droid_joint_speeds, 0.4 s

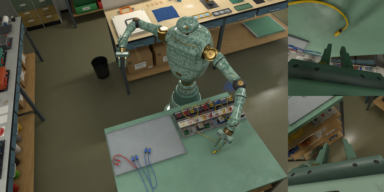R joints 95 92 -91 116 -93 54 -30, 460 -378 240, 57 41 -71, 58 -82 -1, 40. L joints 48 72 -60 57 131 -39 142, 534 629 67, 70 -9 -71, 13 99 0, 25. Torso joints 389. Base. Camera 1382 877 1640, -43 -48 -77, -66 74 -9

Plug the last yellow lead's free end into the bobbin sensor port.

[0.00, 0.00, 0.00, 0.00, 0.00, 0.00, 0.00, 0.64, 0.00, -0.13, 0.04, -0.19, 0.04, -0.04, -0.12, 0.78, 0.000, 0.000, 0.000, 0.000]
